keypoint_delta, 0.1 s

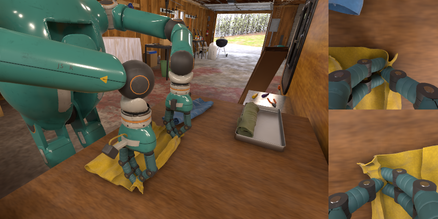R -52 320 318, 0 100 0, -85 0 53, 0, tips 0 -7 145, 12 2 147, -12 4 147. L 53 320 516, 0 100 -1, 84 -1 -54, 0, tips 0 5 145, 12 -5 147, -12 -5 147. Base. Camera 1138, 1 41 91, 100 -3 0

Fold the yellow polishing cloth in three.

R498494501499501499499501499t500527483i500478488m500477487 L499494501499500502499500501t500471482i500523487m500525486 B500500500
